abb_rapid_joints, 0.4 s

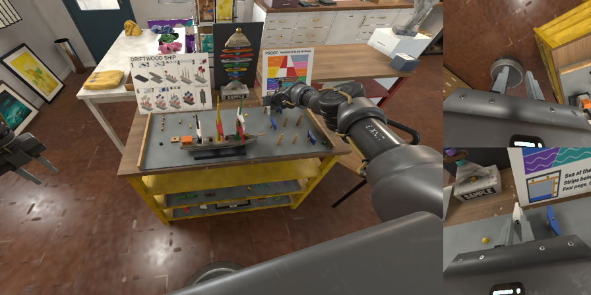R joints 80 29 -122 37 -15 -2 -58, 833 -463 888, 76 -9 -65, -13 -99 0, 16. L joints 113 47 -126 87 -74 24 -11, 526 423 1001, -11 -9 -99, 67 -74 -1, 35. Torso joints 762. Base. Camera 125 -20 1454, 62 -16 -76, -26 -97 0
T_ROB_R: MoveAbsJ [80.1,29.3,-121.7,36.6,-14.6,-1.6,-57.8], vmax, fine, tool0;
T_ROB_R: g_MoveTo 16.1;
T_ROB_L: MoveAbsJ [113.4,46.9,-126.0,87.3,-74.1,24.5,-10.7], vmax, fine, tool0;
T_ROB_L: g_MoveTo 34.9;
Set_torso [762.2];
Set_base [0.0,0.0,0.0];

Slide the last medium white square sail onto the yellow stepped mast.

T_ROB_R: MoveAbsJ [89.7,35.5,-122.1,53.3,-20.5,-8.7,-56.5], vmax, fine, tool0;
T_ROB_R: g_MoveTo 0.2;
T_ROB_L: MoveAbsJ [113.2,47.1,-126.0,87.6,-73.9,24.2,-10.6], vmax, fine, tool0;
Set_torso [764.8];
Set_base [-0.1,0.0,0.0];
